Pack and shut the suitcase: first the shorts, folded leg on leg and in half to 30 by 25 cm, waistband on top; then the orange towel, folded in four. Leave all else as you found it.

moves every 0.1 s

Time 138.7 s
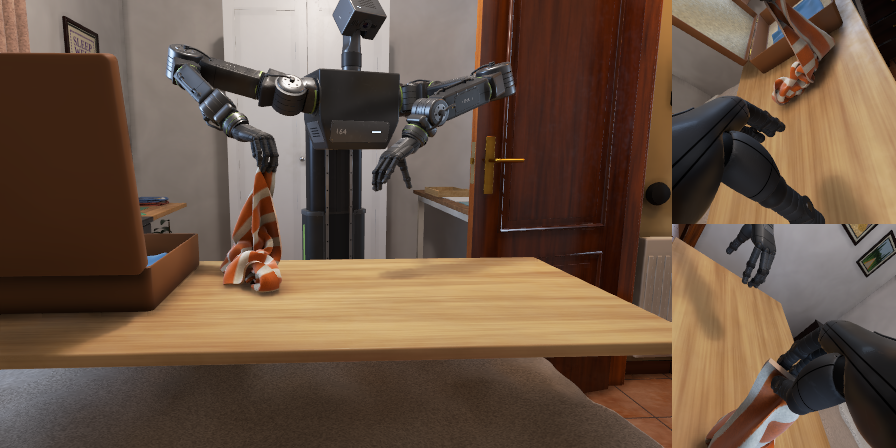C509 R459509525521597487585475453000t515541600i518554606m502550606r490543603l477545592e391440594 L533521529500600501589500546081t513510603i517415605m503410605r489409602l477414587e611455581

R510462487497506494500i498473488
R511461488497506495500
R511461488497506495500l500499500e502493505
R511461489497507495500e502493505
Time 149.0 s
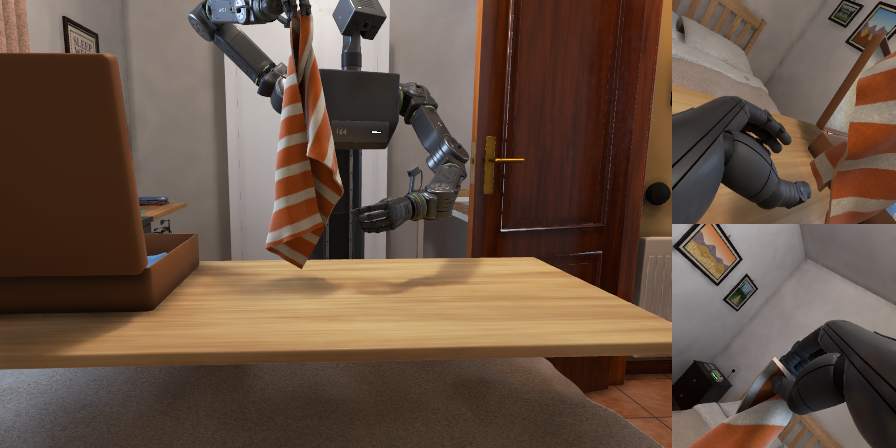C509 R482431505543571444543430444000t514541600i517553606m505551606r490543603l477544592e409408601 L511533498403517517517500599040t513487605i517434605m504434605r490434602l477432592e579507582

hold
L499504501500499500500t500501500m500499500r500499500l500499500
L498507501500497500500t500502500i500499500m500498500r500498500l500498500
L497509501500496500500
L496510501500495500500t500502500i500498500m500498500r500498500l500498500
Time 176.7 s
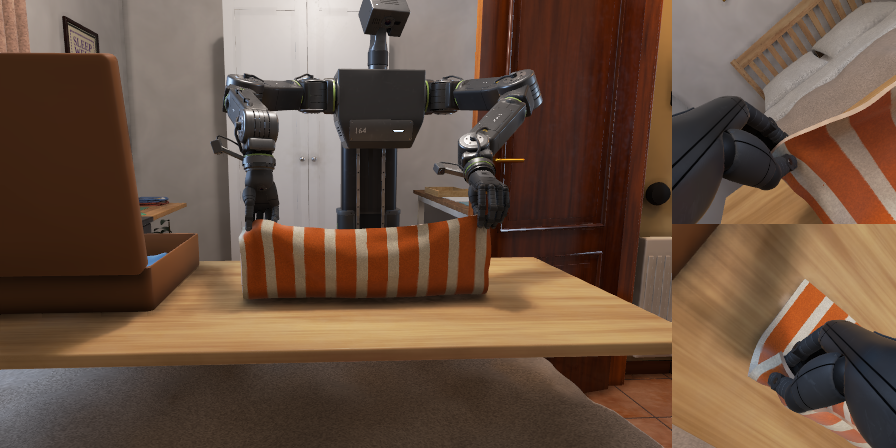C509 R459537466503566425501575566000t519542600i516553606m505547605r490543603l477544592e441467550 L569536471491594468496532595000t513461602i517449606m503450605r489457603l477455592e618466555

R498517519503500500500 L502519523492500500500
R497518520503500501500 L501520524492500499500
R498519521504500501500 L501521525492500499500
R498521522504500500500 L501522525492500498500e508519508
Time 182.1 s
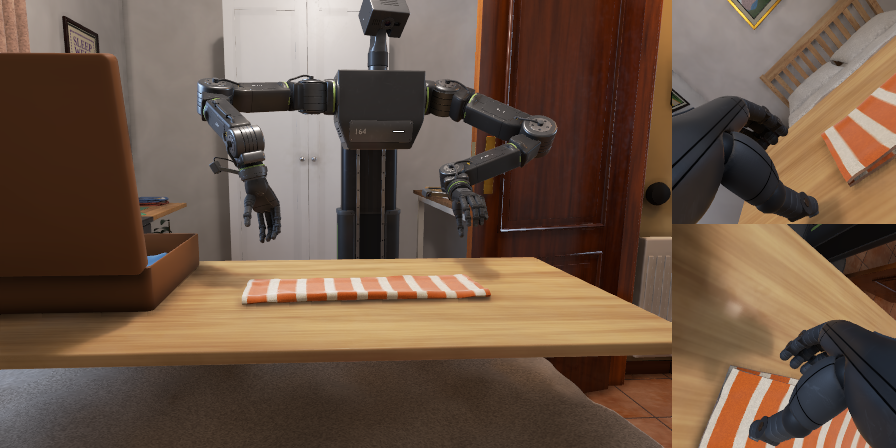C509 R455544504502578437534558574064t513501604i518578605m503578605r489578602l477578591e417466573 L577546520501588452497548587064t513499604i518422605m503422605r489422603l476421590e643491584

R503478502503510492500 L509477507506499500500e513479504
R502487501502506495500 L506486505504500500500t500501500
hold
hold
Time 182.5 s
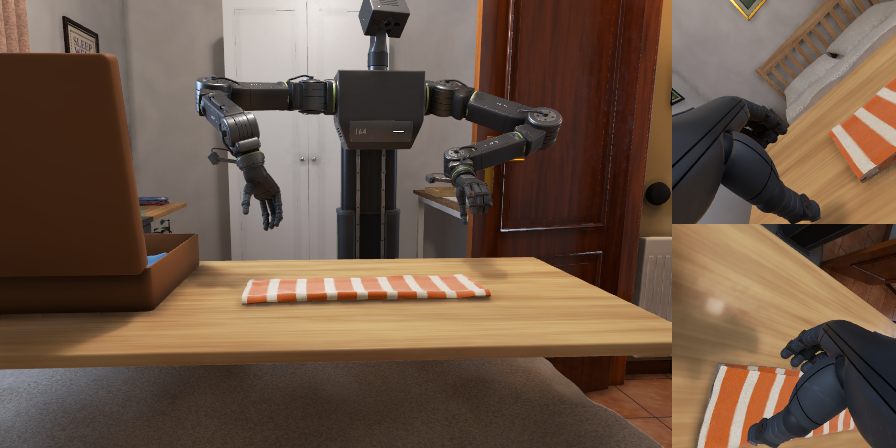C509 R455537504502580440547552571069t513498604i518580605m503580605r489581603l478578590e416465575 L579538522502591458497542591070t512502604i518420605m503420605r489420603l476419589e647486585

hold
hold
R501501501
R501505501e500502499 L500506501e500503499
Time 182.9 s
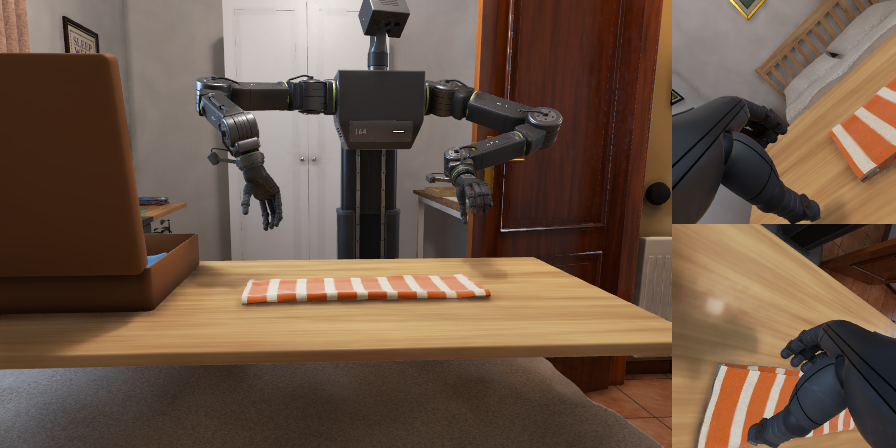C509 R455538504502580440547552571069t513498604i518580605m503580605r489581603l478578590e416465575 L579538522502591458497542591069t512502604i518420605m503420605r489420603l476419589e647486585

R501514501e500511499 L500514501e500512499
R500523501e500520499 L500524501e500521500
R500529501e500525499 L501529501e500525500
R500528501e500526500 L501529501e500525500
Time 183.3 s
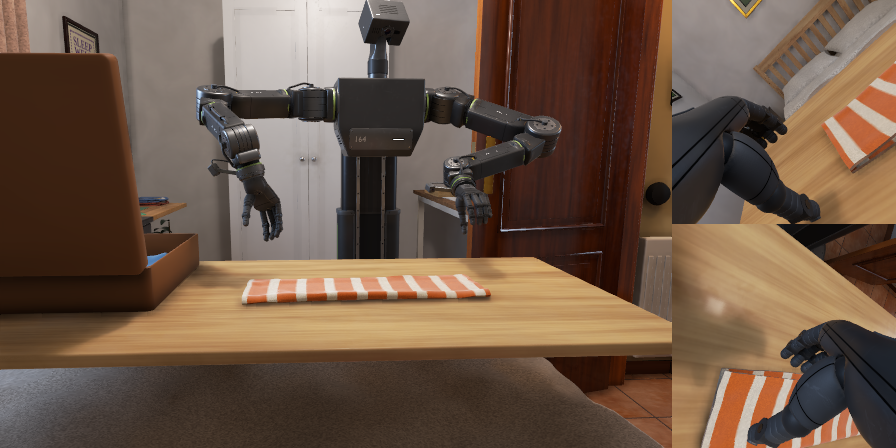C509 R455544504502580440547552571069t513498604i518580605m503580605r489581603l478578590e416471574 L579545522502591458497542591069t512502604i518420605m503420605r489420603l476419589e646492585

R501524501e500524500 L501524501e501523499
R501515501 L500515501
hold
hold
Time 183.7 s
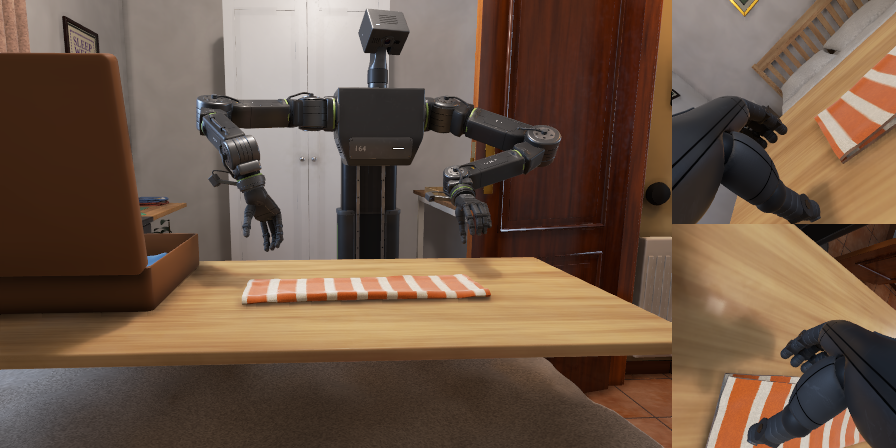C509 R455550504502580440547552571069t513498604i518580605m503580605r489581603l478578590e416477575 L579551522502591458497542591069t512502604i518420605m503420605r489420603l476419589e647498585

hold
R500501501
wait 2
R504500500502503499500i500501500m500501500r500501500
R508500499504505499500t500499500l499504498
R512500497506508498500r500501500
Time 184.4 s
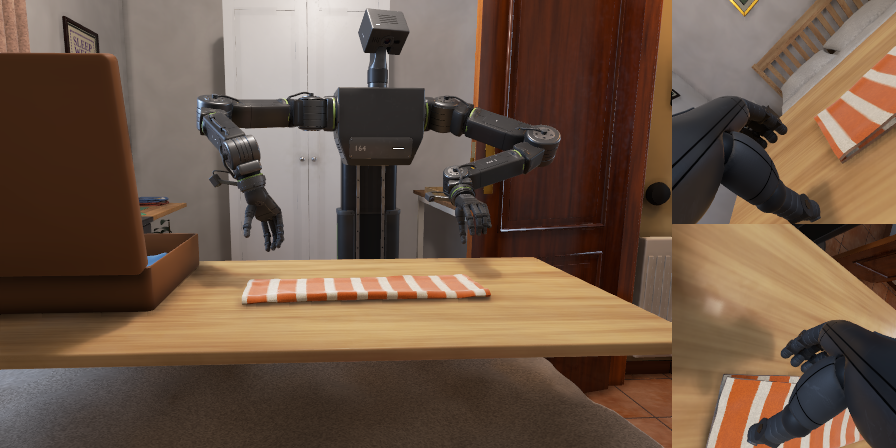C509 R456550504501581441549550571070t513498604i518581605m503581605r489581603l477579590e417477574 L579551522502591458497542591069t512502604i518420605m503420605r489420603l476419589e647498585

R515500495507510498500t500498500i500501500m500502500r500502500
R518500494508512497500t500499500
R520500493508512497500t500499500i499502500l499504498
R523501493509513496500t500499500
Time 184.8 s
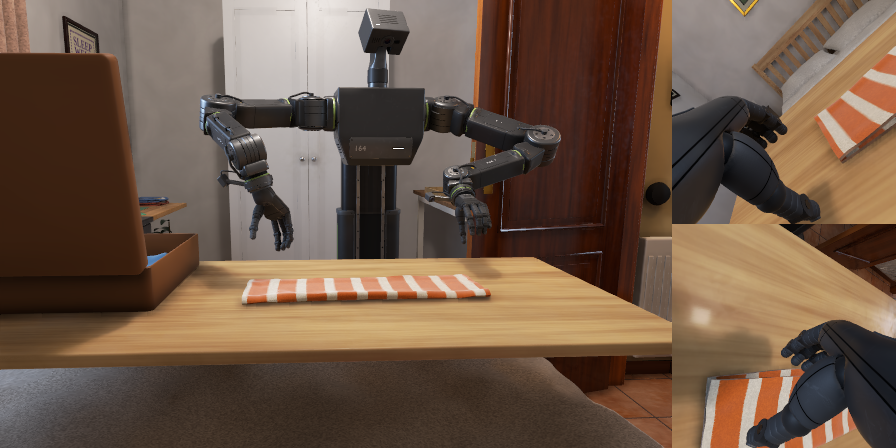C509 R462550502497586449560542568074t513496604i518582605m503582605r489583603l477580590e420477568 L579551522502591458497542591069t512502604i518420605m503420605r489420603l476419589e647498585

R525501492510514496500t500498500i500502500m500502500r500502500l499504498
R529502491511516496500t500499500i500501500
R531502490512516496500t500499500i500501500l499504498
R533502490512516496500t500499500
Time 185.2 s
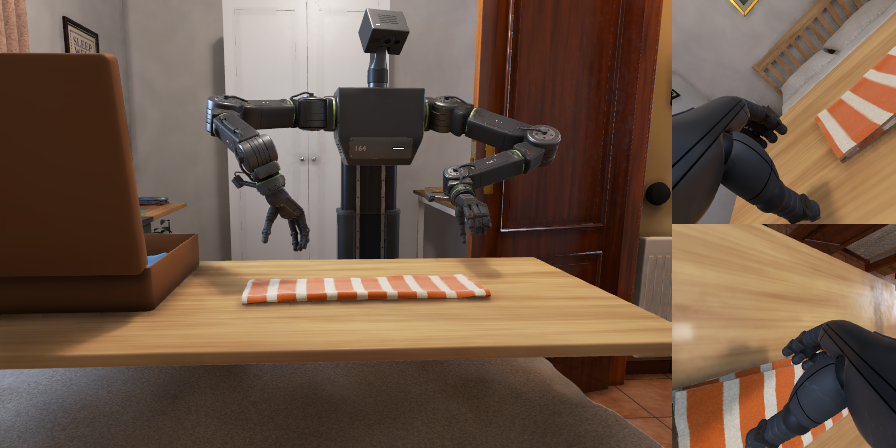C509 R469551500494591460571533562077t513495604i518584605m503584605r489585603l477581589e427479561 L579551522502591458497542591069t512502604i518420605m503420605r489420603l476419589e647498585

R534502489512517496500t500498500i500501500m501502500r500502500l500504498
R535503489511517496500i500501500l500504498e529502476
R536503488511517496500t500499500i500502500m500502500
R537503488511517496500
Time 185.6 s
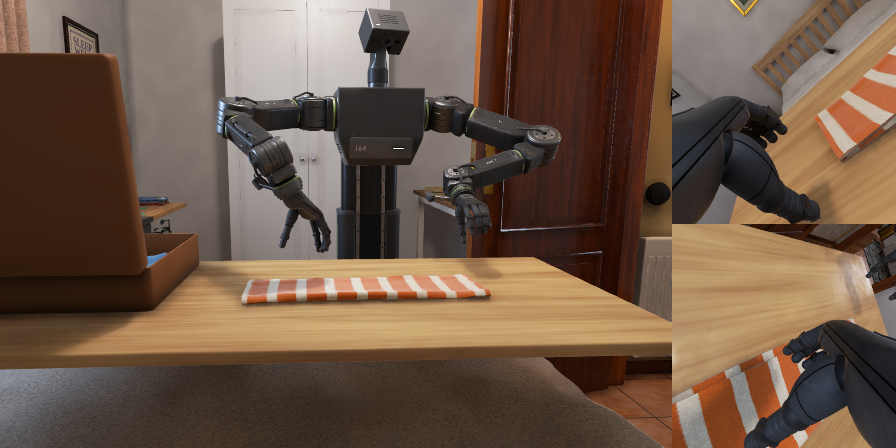C509 R481552496492596475584521551081t513492604i518586605m504586605r489586603l477584588e436481554 L579551522502591458497542591069t512502604i518420605m503420605r489420603l476419589e647498585

R538505488510517495500t500499500i500501500m500502500r500502499l500502499
R538509488509517495500
R538514488507517494500t500498500i500501500m500502500r500502500l500502499
R538518488506516494500
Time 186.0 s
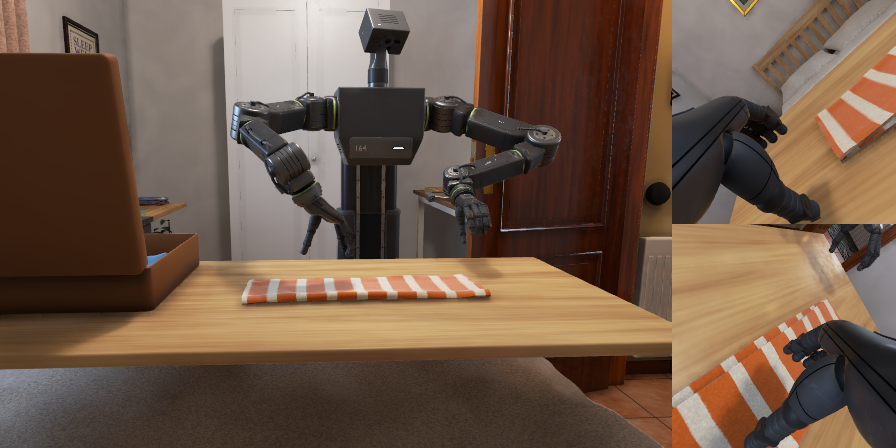C509 R493554492493599489593510535081t512491604i518587605m503588605r489588602l477586587e447485548 L579551522502591458497542591069t512502604i518420605m503420605r489420603l476419589e647498585

R537521489505515494500i500502500m500501500r500501500
R535521489505514495500t500499500
R533521490504513495500
R530519491503511496500t500499500m500501500r500501500l500501499
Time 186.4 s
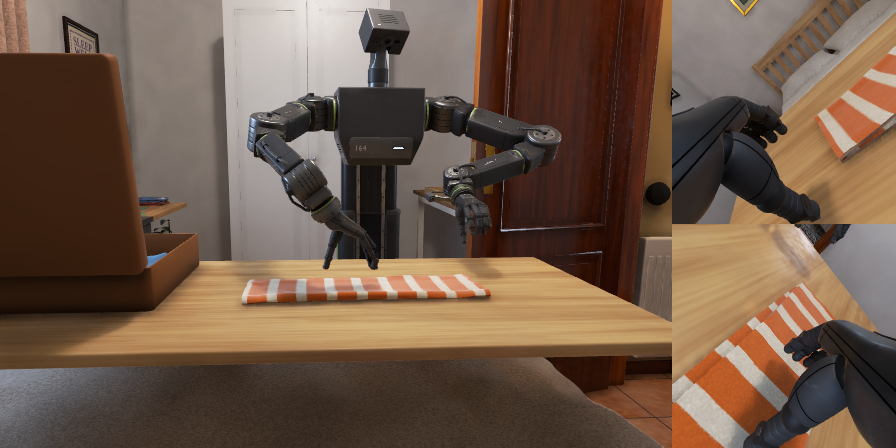C509 R506560488498600497598502518081t512490603i518588604m503589605r489589602l477587586e457492545 L580551522502591458497542591069t512502604i518420605m503420605r489420603l476419589e647498585

R525517493503509497500e529510495
R516511496501506498500
R508506498l499502499
hold
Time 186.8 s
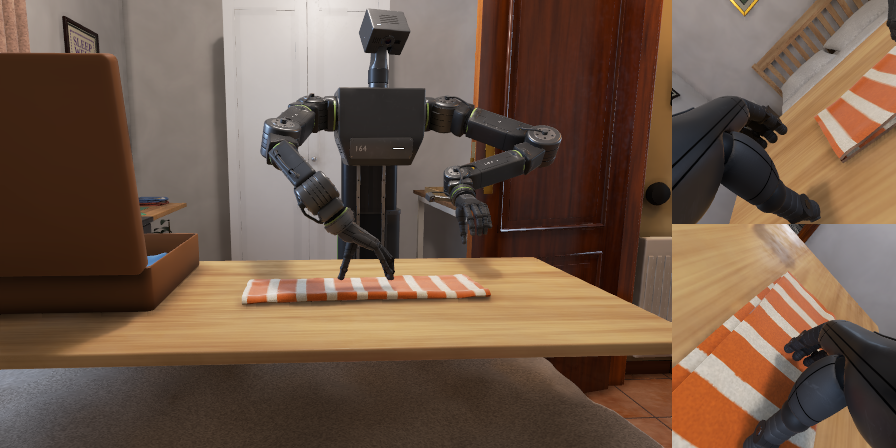C509 R514565485502600500600498508081t512489603i518589604m503589605r489590602l477586587e465495544 L580551522502591458497542591069t512502604i518420605m503420605r489420603l476419589e647498585

hold
R499501501500500500500
hold
hold
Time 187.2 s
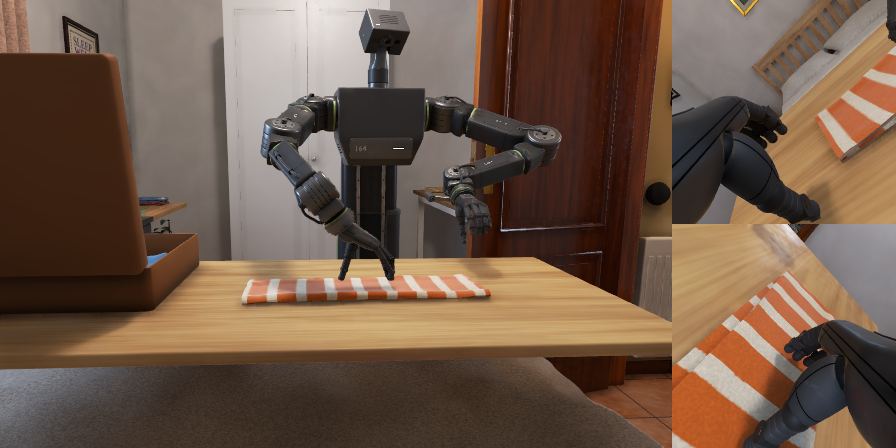C509 R514565485502600500600498508081t512489603i518589604m503589605r489590602l476588586e465495544 L580551522502591458497542591069t512502604i518420605m503420605r489420603l476419589e647498585

hold
hold
hold
R498500501
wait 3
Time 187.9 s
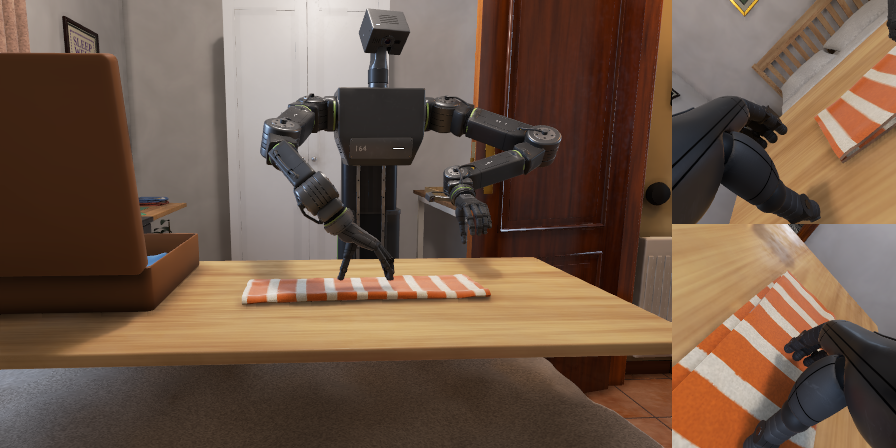C509 R514565485502600500600498508081t512489603i518589604m503589605r489590602l476588586e464495544 L580551522502591458497542591069t512502604i518420605m503420605r489420603l476419589e647498585

hold
R500502500
R500505500
R500507501
R500509501
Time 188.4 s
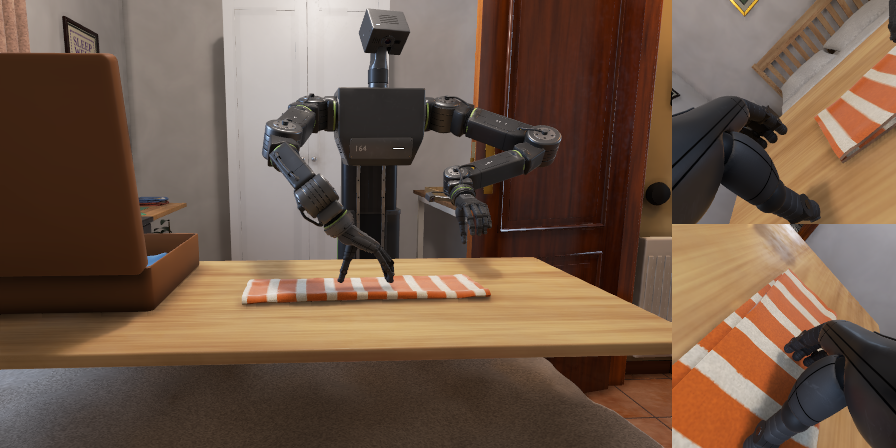C509 R514567485502600500600498508081t512489603i518589604m503589605r489590602l476588586e466496544 L580551522502591458497542591069t512502604i518420605m503420605r489420603l476419589e647498585

R500509501
R500510501
R499509501
R499507501
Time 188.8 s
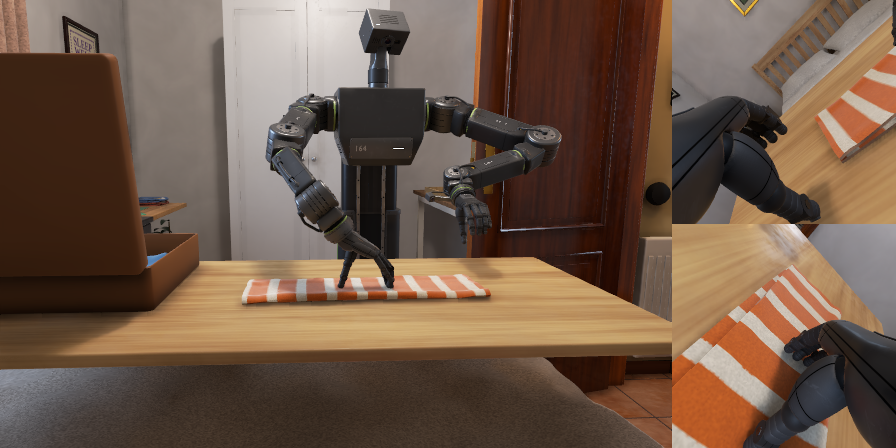C509 R514570485502600500600498508081t512490603i518589604m503590605r489590602l476588586e468498544 L580551522502591458497542591069t512502604i518420605m503420605r489420603l476419589e647498585

R499505501
hold
hold
Rt501500500
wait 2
Rt501501500i500499500m500498500r500499500l500499500
R500503501t501504501i500497501m500495500r500496500l500498501
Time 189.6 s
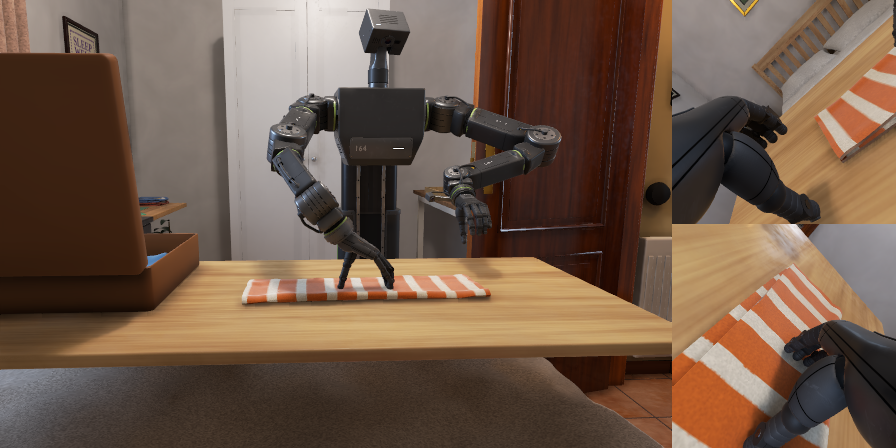C509 R514570485502600500600498508081t512489603i518589604m503590605r489590602l476587586e468499544 L580551522502591458497542591069t512502604i518420605m503420605r489420603l476419589e647498585

Ri500496501
Rt500506502i500495502
R499503501t500509502i500495501m500498500r500494500l500496502
Rt500514503i500493502m500497501r500493500l500495503
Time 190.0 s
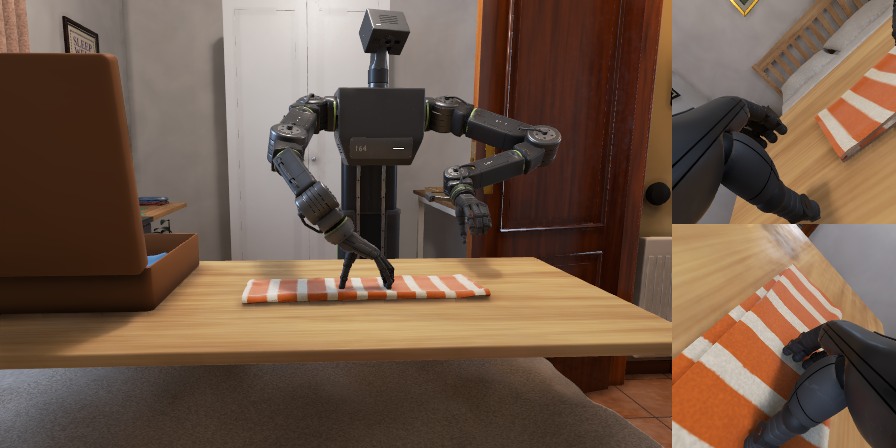C509 R514570485502600500600498508081t512492604i518585605m503587605r489584602l476584588e468499544 L580551522502591458497542591069t512502604i518420605m503420605r489420603l476419589e647498585

Rt500519503i500491502m500496501r500495500
R499504501t501522502i500489502m500495501
Rt502532499i499484501m500492501
Rt503539494i499480500m500490500r500499500
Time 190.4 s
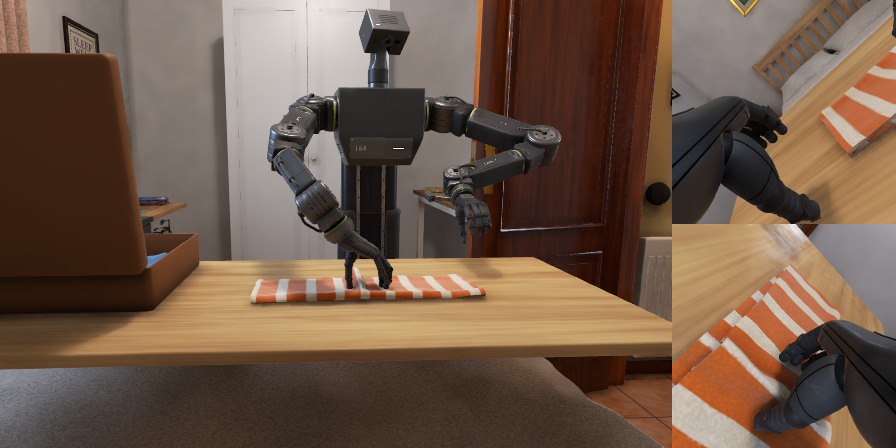C509 R514570485502600500600498508058t512508606i517577607m503582606r489581602l476581589e468499544 L580551522502591458497542591069t512502604i518420605m503420605r489420603l476419589e647498585

Rt503535492i500481499m500490500r500498500l500498501
Rt503524491i500482497m500488499r500495500l501496502 L500501500
Rt501502498i500491498m500494500r500497500l501497501
Rt499480504i500503499m500502500r500499500l500499500
